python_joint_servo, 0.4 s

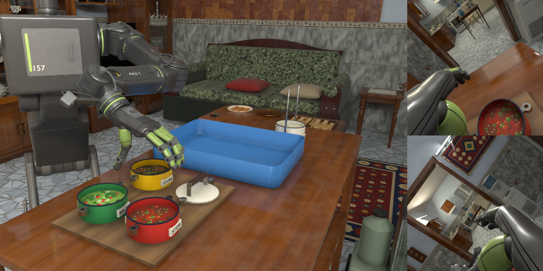R joints 19 16 18 126 75 -62 64, 467 -176 385, 19 97 14, 98 -20 7, 96, tips 15 -12 123, 21 106 124, 4 106 125, -13 107 122, -28 104 102. L joints 74 18 -77 79 23 -96 94, 638 131 153, 22 10 -97, -75 -62 -23, 96, tips 15 29 113, 21 -121 115, 4 -121 116, -13 -122 112, -28 -117 92. Torso joints 425. Base. Camera 1311 -52 459, -86 41 -32, 42 91 2
right.servo_j([0.327, 0.283, 0.305, 2.191, 1.315, -1.078, 1.114])
right.gripper.move(0.096)
right.move_thumb(0.015, -0.012, 0.123)
right.move_index(0.021, 0.106, 0.124)
right.move_middle(0.004, 0.106, 0.125)
right.move_ring(-0.013, 0.107, 0.122)
right.move_little(-0.028, 0.104, 0.102)
left.servo_j([1.286, 0.318, -1.343, 1.384, 0.393, -1.675, 1.639])
left.gripper.move(0.096)
left.move_thumb(0.015, 0.029, 0.113)
left.move_index(0.021, -0.121, 0.115)
left.move_middle(0.004, -0.121, 0.116)
left.move_ring(-0.013, -0.122, 0.112)
left.move_little(-0.028, -0.117, 0.092)
torso.move(0.425)
base.move(0.000, 0.000, 0.000)

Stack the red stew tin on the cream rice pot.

right.servo_j([0.325, 0.282, 0.306, 2.190, 1.317, -1.077, 1.111])
left.servo_j([1.275, 0.271, -1.344, 1.224, 0.484, -1.622, 1.567])
left.move_thumb(0.015, 0.018, 0.119)
left.move_index(0.021, -0.114, 0.118)
left.move_middle(0.004, -0.117, 0.117)
left.move_little(-0.028, -0.118, 0.091)
torso.move(0.426)
